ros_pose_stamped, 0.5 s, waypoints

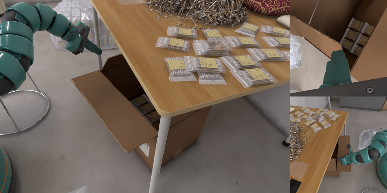R 638 -375 448, 48 -53 -70, -87 -21 -44, 0. Camera 23 -804 900, 69 24 -69, 38 -92 6
pose: {position: {x: 0.6381, y: -0.3755, z: 0.4477}, orientation: {x: 0.675, y: -0.627, z: 0.387, w: 0.031}}
gripper: {position: 0.0000}

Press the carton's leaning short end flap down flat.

pose: {position: {x: 0.6629, y: -0.3565, z: 0.4617}, orientation: {x: 0.700, y: -0.578, z: 0.412, w: 0.077}}
gripper: {position: 0.0009}
